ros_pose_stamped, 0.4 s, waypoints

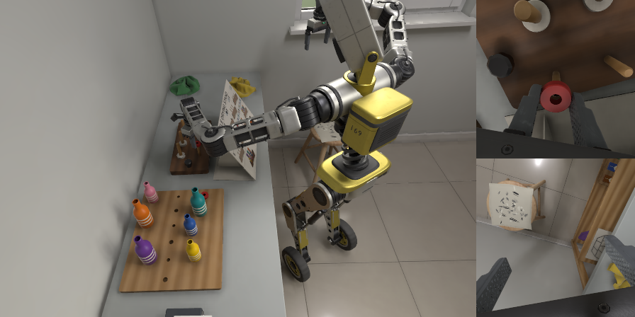R 498 -239 362, 0 0 -100, 0 100 0, 110. L 445 471 113, 0 0 -100, 50 -87 0, 34. Base. Camera -495 751 1003, 61 -32 -73, -51 -86 -5
right_pose: {position: {x: 0.4984, y: -0.2390, z: 0.3623}, orientation: {x: 0.000, y: 1.000, z: 0.000, w: 0.000}}
right_gripper: {position: 0.1100}
left_pose: {position: {x: 0.4455, y: 0.4706, z: 0.1126}, orientation: {x: 0.966, y: 0.260, z: -0.001, w: 0.001}}
left_gripper: {position: 0.0338}
base: {forward: 0.0000, left: 0.0000, turn_left: 0.000}

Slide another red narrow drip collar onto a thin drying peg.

left_pose: {position: {x: 0.4445, y: 0.4695, z: 0.1026}, orientation: {x: 0.966, y: 0.259, z: -0.001, w: 0.001}}
left_gripper: {position: 0.0240}
